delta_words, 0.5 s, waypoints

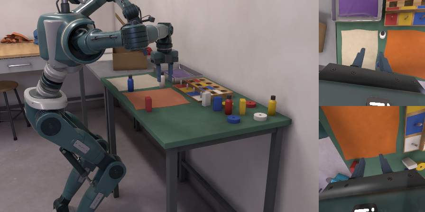R 19 410 1488, 0 100 0, 93 0 37, 41. L -76 331 1718, 26 91 32, 22 27 -94, 39. Base. Camera 1305, 0 34 94, 100 1 0

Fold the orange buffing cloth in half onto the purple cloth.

R left 2 down 8 near 10 tipaway 0 L right 11 down 36 near 27 tipnear 2 cw 31 tipleft 10 B500500500
